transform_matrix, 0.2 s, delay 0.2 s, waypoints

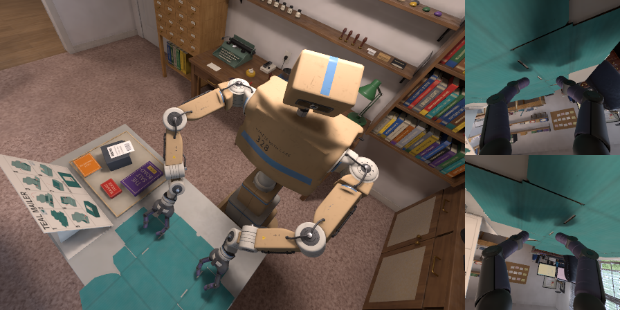R 586 -219 945, 69 6 -72, -26 95 -17, 44, tips 0 -31 146, 0 30 146. L 575 82 943, 69 -5 -73, 26 95 18, 45, tips 0 31 146, 0 -30 147. Base. Camera 677 128 1932, -53 -30 -79, -64 75 15
right matrix: -0.677 -0.264 0.687 0.586 -0.305 0.950 0.064 -0.219 -0.670 -0.167 -0.723 0.945; gripper: 0.044; thumb: 0.000 -0.031 0.146; index: 0.000 0.030 0.146
left matrix: -0.681 0.256 0.686 0.575 0.306 0.951 -0.051 0.082 -0.665 0.175 -0.726 0.943; gripper: 0.045; thumb: 0.000 0.031 0.146; index: 0.000 -0.030 0.147
base: 0.000 0.000 0.000

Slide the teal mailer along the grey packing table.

right matrix: -0.672 -0.265 0.692 0.585 -0.305 0.950 0.067 -0.217 -0.675 -0.166 -0.719 0.946; gripper: 0.045
left matrix: -0.678 0.254 0.690 0.574 0.304 0.951 -0.052 0.082 -0.670 0.175 -0.722 0.944; gripper: 0.046
base: 0.000 0.001 0.000
